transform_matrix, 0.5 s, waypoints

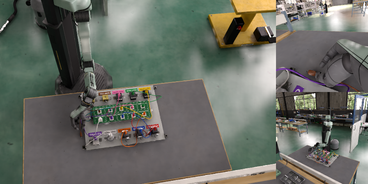R 369 -632 840, 41 -53 -74, -79 -62 0, 5, tips 20 39 148, 22 73 149, 8 53 89, -13 48 79. Base. Camera 902 -1220 2754, -13 47 -87, 92 39 8
matrix: 0.457 -0.787 0.415 0.369 -0.580 -0.617 -0.531 -0.632 0.674 0.002 -0.739 0.840; gripper: 0.005; thumb: 0.020 0.039 0.148; index: 0.022 0.073 0.149; middle: 0.008 0.053 0.089; ring: -0.013 0.048 0.079
base: 0.000 0.000 0.000

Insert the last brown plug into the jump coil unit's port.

matrix: 0.452 -0.787 0.420 0.388 -0.578 -0.617 -0.534 -0.657 0.679 -0.001 -0.734 0.816; gripper: 0.010; thumb: 0.020 0.035 0.149; index: 0.021 0.076 0.150; ring: -0.013 0.049 0.080
